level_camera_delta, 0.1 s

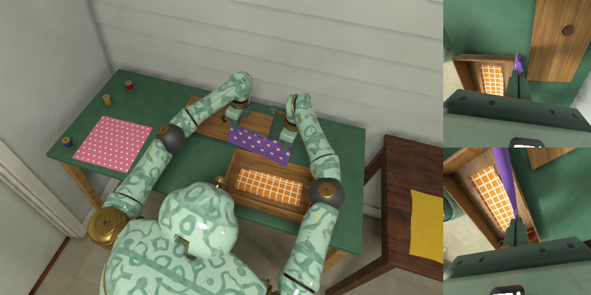R 257 841 631, 0 100 -1, 48 1 88, 2. L 77 842 731, 0 100 0, 48 0 88, 2. Base. Camera 1035, 2 80 60, 100 -3 0

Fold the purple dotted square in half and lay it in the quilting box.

R499500501500500500498 L499500501500500500498 B496489497
